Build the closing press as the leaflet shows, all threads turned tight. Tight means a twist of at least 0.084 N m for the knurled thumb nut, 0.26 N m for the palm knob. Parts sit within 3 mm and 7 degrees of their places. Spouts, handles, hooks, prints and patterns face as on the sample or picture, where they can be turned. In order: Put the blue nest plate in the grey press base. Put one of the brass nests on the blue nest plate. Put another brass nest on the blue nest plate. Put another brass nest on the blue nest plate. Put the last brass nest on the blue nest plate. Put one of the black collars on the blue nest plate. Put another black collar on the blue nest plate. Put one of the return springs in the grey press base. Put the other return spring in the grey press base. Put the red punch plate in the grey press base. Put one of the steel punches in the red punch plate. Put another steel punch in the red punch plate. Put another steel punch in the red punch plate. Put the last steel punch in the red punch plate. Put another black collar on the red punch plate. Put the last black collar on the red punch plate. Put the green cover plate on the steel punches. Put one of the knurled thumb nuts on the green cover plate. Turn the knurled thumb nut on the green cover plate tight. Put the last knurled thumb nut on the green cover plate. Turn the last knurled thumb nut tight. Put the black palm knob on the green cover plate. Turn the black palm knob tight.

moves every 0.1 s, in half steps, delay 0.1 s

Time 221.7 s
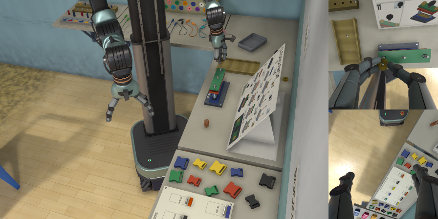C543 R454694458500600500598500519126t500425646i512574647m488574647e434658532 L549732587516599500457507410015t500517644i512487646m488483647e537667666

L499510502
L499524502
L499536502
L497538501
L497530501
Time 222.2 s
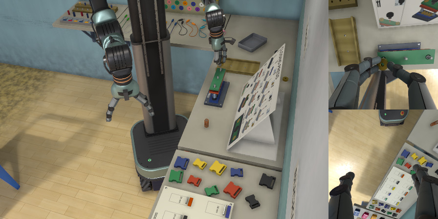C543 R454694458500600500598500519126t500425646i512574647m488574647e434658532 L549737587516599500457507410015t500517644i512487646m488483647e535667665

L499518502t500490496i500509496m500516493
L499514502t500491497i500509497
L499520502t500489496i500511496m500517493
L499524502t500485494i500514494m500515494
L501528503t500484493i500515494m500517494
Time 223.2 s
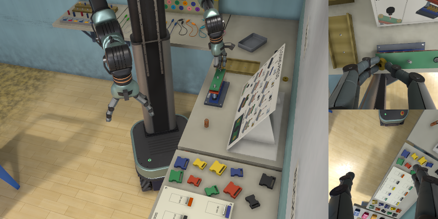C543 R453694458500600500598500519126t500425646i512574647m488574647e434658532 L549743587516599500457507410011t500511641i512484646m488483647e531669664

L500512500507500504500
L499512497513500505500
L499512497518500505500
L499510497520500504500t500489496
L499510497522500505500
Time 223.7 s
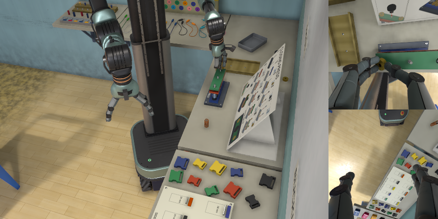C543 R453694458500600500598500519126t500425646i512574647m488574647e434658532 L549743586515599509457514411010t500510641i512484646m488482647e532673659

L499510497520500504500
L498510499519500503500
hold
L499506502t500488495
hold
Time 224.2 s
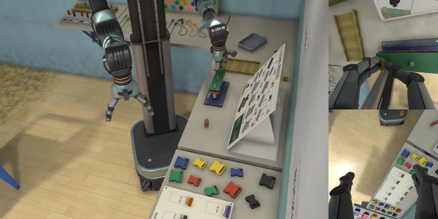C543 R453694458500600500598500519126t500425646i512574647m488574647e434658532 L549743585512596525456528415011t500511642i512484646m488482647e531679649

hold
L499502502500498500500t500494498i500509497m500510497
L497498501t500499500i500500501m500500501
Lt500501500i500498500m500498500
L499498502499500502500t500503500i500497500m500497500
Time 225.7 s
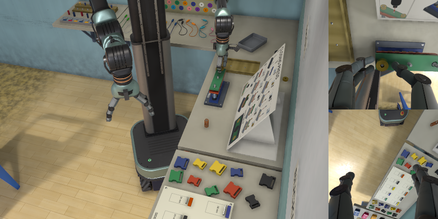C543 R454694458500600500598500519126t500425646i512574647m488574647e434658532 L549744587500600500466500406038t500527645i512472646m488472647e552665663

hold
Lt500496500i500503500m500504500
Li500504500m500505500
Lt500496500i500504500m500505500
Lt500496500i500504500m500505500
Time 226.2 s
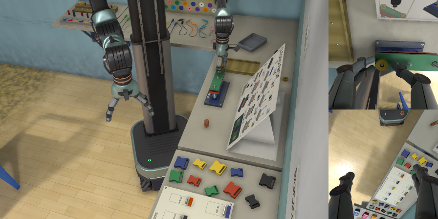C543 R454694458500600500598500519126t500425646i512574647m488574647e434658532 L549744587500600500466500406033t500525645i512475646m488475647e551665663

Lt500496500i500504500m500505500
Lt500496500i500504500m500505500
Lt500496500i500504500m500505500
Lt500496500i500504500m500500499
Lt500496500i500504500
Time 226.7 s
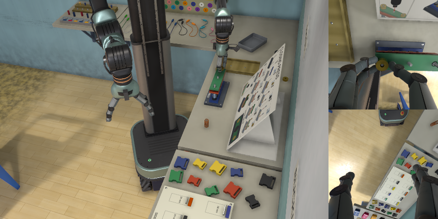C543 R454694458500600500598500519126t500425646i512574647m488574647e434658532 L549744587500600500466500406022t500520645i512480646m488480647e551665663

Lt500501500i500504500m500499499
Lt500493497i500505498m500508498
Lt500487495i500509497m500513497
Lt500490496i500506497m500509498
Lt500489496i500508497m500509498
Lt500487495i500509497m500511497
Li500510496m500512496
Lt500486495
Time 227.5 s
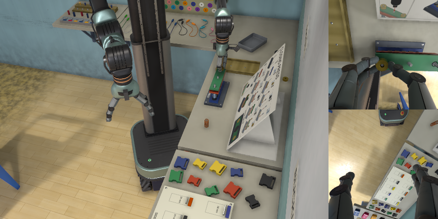C543 R454694458500600500598500519126t500425646i512574647m488574647e434658532 L549744587500600500466500406018t500517645i512483646m488481646e551665663

L499498502500506500500
L499498502500546500500t500485494i500511497m500513496
L497498501500588500500
L497498501500610500500
L497498501500614500500t500484493i500512496m500514495
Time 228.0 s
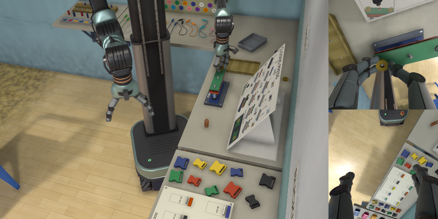C543 R453694458500600500598500519126t500425646i512574647m488574647e434658532 L549744587500600500431500428018t500517645i512483646m488481646e551665663

L499498502498616499500t500482492i500513495m500516494
L499498502498616499500t500480491i500514494m500517494
L499498502500614500500
L499498502500614500500
L499498502499616502500
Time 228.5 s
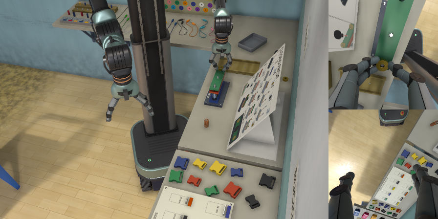C543 R453694458500600500598500519126t500425646i512574647m488574647e434658532 L549744587500600500403500522017t500517645i512484646m488482646e550665664

L499498502499616502500
L500498500500616500500
L500498500500616500500
L500498500500618500500
L500498500499618502500
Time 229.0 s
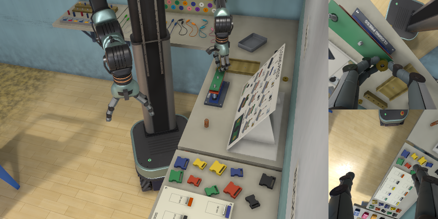C543 R453694458500600500598500519126t500425646i512574647m488574647e434658532 L549744587500600501469499595017t500518645i512484646m488482646e550665664

L500498500499616502500
L501498498498618499500
L501498498498616499500
L499496497500618500500
L499498497500616500500
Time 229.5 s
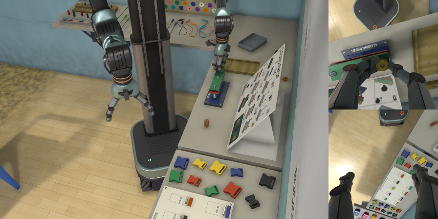C543 R454694458500600500598500519126t500425646i512574647m488574647e434658532 L549745588500600500567500574017t500517645i512484646m488482646e551664664

L499498497499614502500
L499496497499618502500
L499496497500614500500
L497498496498618499500
L497498498498618499500
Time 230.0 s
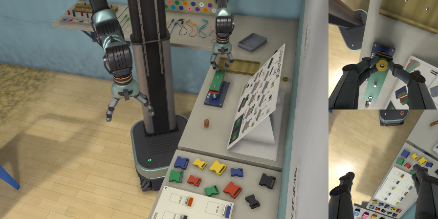C543 R454694458500600500598500519126t500425646i512574647m488574647e434658532 L550745587500600501598500481017t500517645i512484646m488482646e552664664

L497496498499616502500
L497496498500618500500
L497496498500616500500
L496496500500610500500
L497496501500570500500
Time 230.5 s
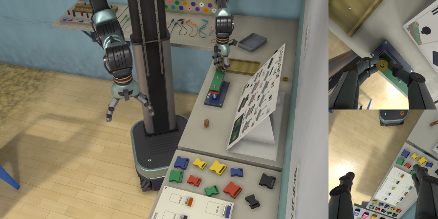C543 R454694458500600500598500519126t500425646i512574647m488574647e434658532 L550745587500600500533500406017t500517645i512484646m488482647e552665663

L497496501500528500500
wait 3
Li500513495m500517493
hold
L496494500
hold
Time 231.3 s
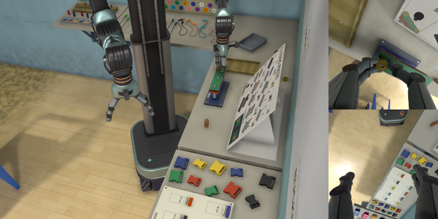C543 R454694458500600500598500519126t500425646i512574647m488574647e434658532 L550745587500600500513500401017t500517645i512484646m488482646e552665663

hold
L497494501498498499500t500485494i500510496m500513495
L497492501498494499500t500495498i500503499m500505499
L496490500500492500500t500501500i500499500m500499500
L497490501500486500500t500502500i500498500m500498500
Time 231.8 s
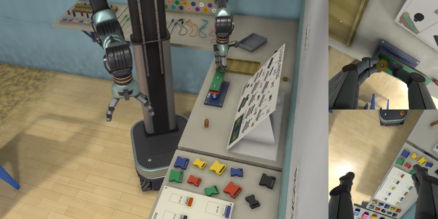C543 R454694458500600500598500519126t500425646i512574647m488574647e434658532 L550744587500600500515500401019t500518645i512483646m488481647e552665663

L497492501500452500500t500503500i500497500m500497500
L496494503500416500500t500504499i500497499m500497499
L498498503500396500500t500505500i500495500m500496499
L498498503500392500500t500504500i500494500m500497500
L498500503500392500500
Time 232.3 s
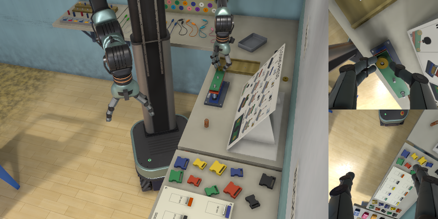C543 R454694458500600500598500519126t500425646i512574647m488574647e434658532 L549743587500600500570500428029t500523645i512478646m488476646e553664664

L498500503500394500500t500502500i500498500
L500498504500392500500
L498498503500392500500i500501500
L498498503500392500500
L498498503500392500500
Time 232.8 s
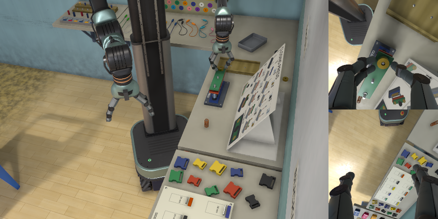C543 R454694458500600500598500519126t500425646i512574647m488574647e434658532 L549743587500600500599500517033t500525645i512475646m488475647e553664664

L496498503500392500500
L497498501500390500500
L497498501500392500500
L499498502500390500500
L497500501500390500500
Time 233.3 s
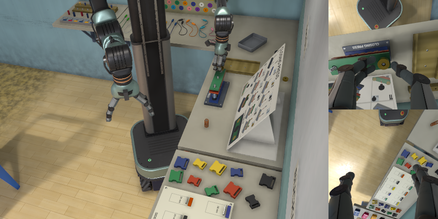C543 R454694458500600500598500519126t500425646i512574647m488574647e434658532 L549743587500600500541500591033t500525645i512476646m488475647e552664664

L497500501500392500500
L497498501500390500500
L499498502500390500500
L497498501500392500500
L497498501500390500500
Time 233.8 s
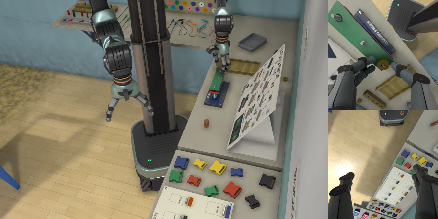C543 R454694458500600500598500519126t500425646i512574647m488574647e434658532 L549743587500600500448500585033t500525645i512476646m488475647e552664664

L498498499500390500500
L500498500500390500500
L499498502500390500500
L499498502500392500500
L499498502500394500500
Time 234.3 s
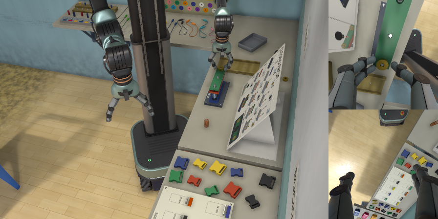C543 R454694458500600500598500519126t500425646i512574647m488574647e434658532 L549743587500600500400500504033t500525645i512476646m488475647e552664664

L500498500501392498500
L500500500501392498500
L500500500500390500500
L499498502500392500500
L501498503500400500500
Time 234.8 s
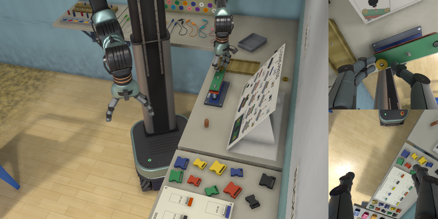C543 R453694458500600500598500519126t500425646i512574647m488574647e434658532 L549743586500600500441500420033t500525645i512476646m488475647e551665663

L499498502500434500500
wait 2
L499498502
Lt500497500i500504500m500505499
L499502502500502500500t500496500
L499504502500506500500i500504500m500506499
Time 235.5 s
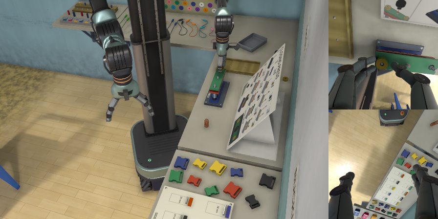C543 R454694458500600500598500519126t500425646i512574647m488574647e434658532 L549743586500600500475500403032t500525645i512476646m488476647e552664663

L499502502498508499500t500496500i500504500m500504500
L499500502498514499500t500496500i500504500m500504500
L497498501500548500500i500504500m500499500
L497498501500584500500t500496500i500505500m500498500
L497498501500604500500t500501500i500501500m500501500
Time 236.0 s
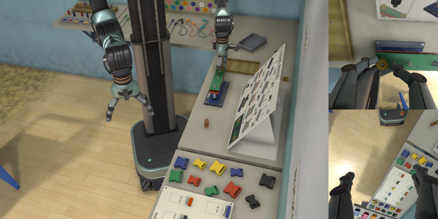C543 R453694458500600500598500519126t500425646i512574647m488574647e434658532 L549744587500600500459500409021t500519645i512481647m488481646e551665663

L497498501500608500500t500493498i500506498m500507499
L497498501500608500500t500486494i500512495m500514496
L497498501498610499500t500480491i500516493m500517494
L497498501497608501500i500515494
L497498501499608502500t500480491m500516494
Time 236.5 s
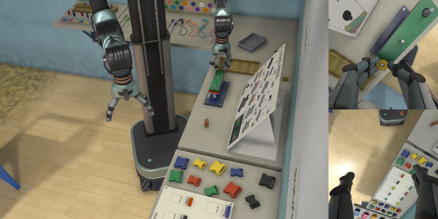C543 R454694458500600500598500519126t500425646i512574647m488574647e434658532 L549744587500600500402500481017t500517645i512484646m488482646e550665664

L498498499500608500500
L498498499500610500500
L498496499500608500500i500514495
L498496499499608502500
L498498499499610502500
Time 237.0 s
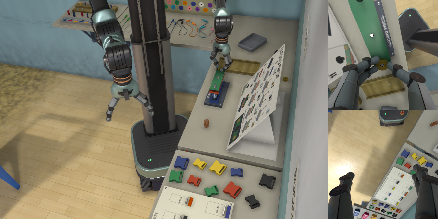C543 R454694458500600500598500519126t500425646i512574647m488574647e434658532 L549744587500600501429500571016t500517644i512484646m488483646e550665664

L498498499497612501500
L498496499498610499500
L498496499500610500500
L499498497500610500500
L499498497499608502500
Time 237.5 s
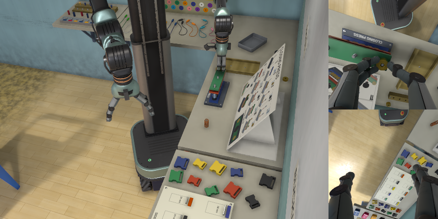C543 R454694458500600500598500519126t500425646i512574647m488574647e434658532 L549744588500600500519500598016t500517645i512485646m488483646e551664664

L498496499499610502500
L497496498500610500500
L497496498498612499500
L497496498498610499500
L497496498499610502500
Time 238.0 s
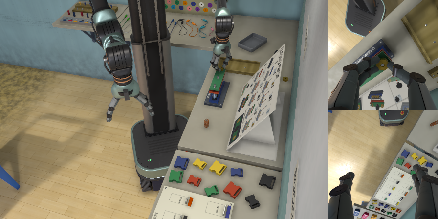C543 R454694458500600500598500519126t500425646i512574647m488574647e434658532 L550744587500600500592500540016t500517645i512485646m488483646e552664664

L497496498500608500500
L497496498500610500500
L497496498500610500500
L497496498500608500500
L497496498500610500500
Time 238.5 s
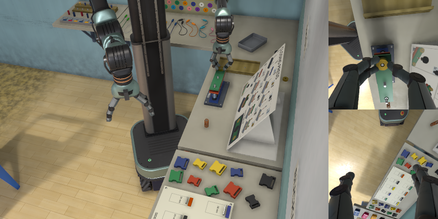C543 R454694458500600500598500519126t500425646i512574647m488574647e434658532 L550744587500600500584500446016t500517645i512484646m488483646e552664664

L497496498499610502500
L496496500499600502500
L496496500500564500500
L496496500500526500500
L497496501
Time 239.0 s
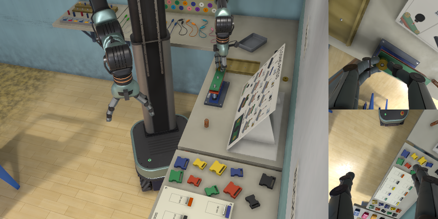C543 R454694458500600500598500519126t500425646i512574647m488574647e434658532 L549744587500600500514500401016t500517645i512484646m488483646e552665663

hold
L497496501498498499500t500485494i500511496m500512496
L497496501498496499500t500495498i500504499m500504499
L497494501500494500500t500501500i500499500m500499500
L497494501500492500500t500502500i500498500m500498500
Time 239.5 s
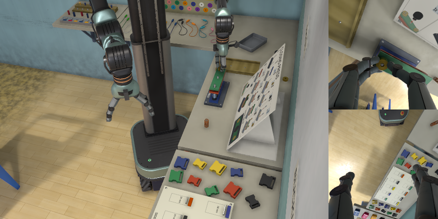C543 R454694458500600500598500519126t500425646i512574647m488574647e434658532 L549744587500600500512500401017t500517645i512484646m488482647e552664663

L497492501500486500500t500503500i500497500m500497500
L496494503500452500500t500504500i500496500m500497500
L498496503500414500500t500505500i500494499m500495499
L498498503500394500500t500505500i500494499m500497499
L498498503500392500500m500498500
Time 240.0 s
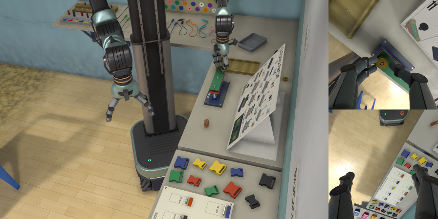C543 R454694458500600500598500519126t500425646i512574647m488574647e434658532 L549743587500600500545500411026t500522645i512479647m488478647e553664664

L498500503500392500500i500499500
L500500504500392500500
L500498504500390500500
L499498502500392500500
L497498501500390500500
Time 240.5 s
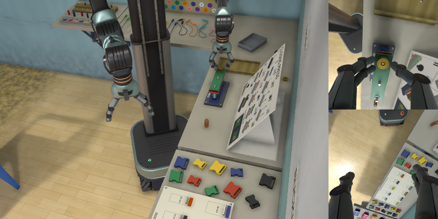C543 R454694458500600500598500519126t500425646i512574647m488574647e434658532 L549743587500600500599500486032t500525645i512475646m488476647e553663664

L497498501500390500500
L496498503500392500500
L498498503500392500500
L498498503500392500500
L497498501500390500500
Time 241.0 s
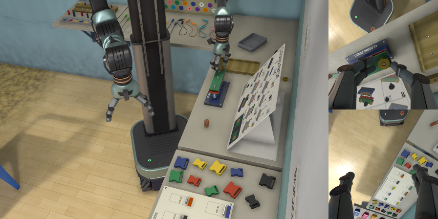C543 R454694458500600500598500519126t500425646i512574647m488574647e434658532 L549743587500600500566500575032t500525645i512475646m488476647e552664664

L497498501500390500500
L497498501500392500500
L497500501500390500500
L497500501500390500500
L499498502500390500500
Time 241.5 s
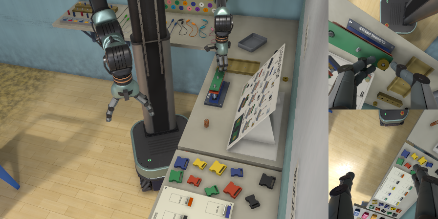C543 R454694458500600500598500519126t500425646i512574647m488574647e434658532 L549743587500600500475500597032t500525645i512475646m488476647e551664664

L500498500500390500500
L500498500500392500500
L498498499500390500500
L497498501500390500500
L499498502500392500500
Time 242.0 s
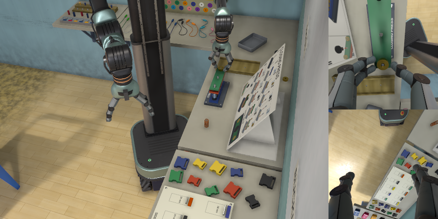C543 R454694458500600500598500519126t500425646i512574647m488574647e434658532 L549743587500600500406500533032t500525645i512475646m488476647e551664664

L499498502500392500500
L500498500500390500500
L500498500500390500500
L501500503501392498500
L501500503501390498500
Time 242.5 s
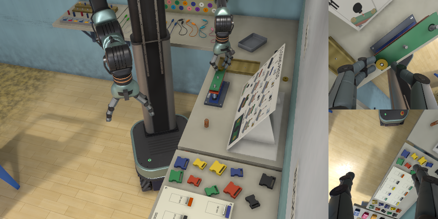C543 R454694458500600500598500519126t500425646i512574647m488574647e434658532 L549743586499600500420499441032t500525645i512475646m488476647e552664663

L499498502500398500500
L499498502500434500500
L499498502500472500500
hold
hold
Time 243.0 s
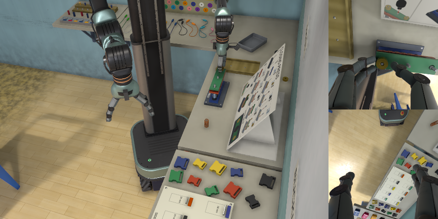C543 R454694458500600500598500519126t500425646i512574647m488574647e434658532 L549743587500600500476500403032t500525645i512475646m488476647e552664663

hold
hold
hold
L499500502
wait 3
L499502502500504500500t500496501i500504501m500505500
L499504502500506500500
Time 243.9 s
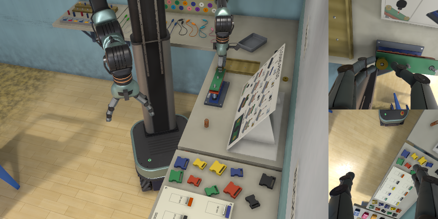C543 R454694458500600500598500519126t500425646i512574647m488574647e434658532 L549743586500600500476500403032t500525645i512475646m488476647e552664663

L499502502500508500500t500496500i500505500m500505500
L497500501498514499500t500495500i500506500m500505500
L497498501498548499500t500494500i500506500m500505500
L497498501500584500500i500502500m500501500
L497498501500604500500t500499499i500502499m500501499
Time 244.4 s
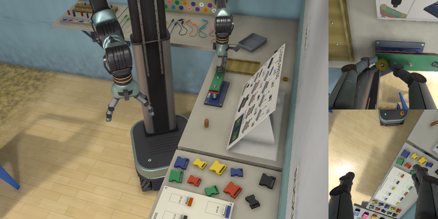C543 R454694458500600500598500519126t500425646i512574647m488574647e434658532 L549744587500600500460500408021t500519646i512481647m488481647e551665664

L497500501500610500500t500492496i500508497m500507497
L499500502500608500500t500485493i500514495m500514495
L499498502500610500500t500479490i500518493m500518493
L499498502500610500500
L497498501499610502500i500515494m500516494
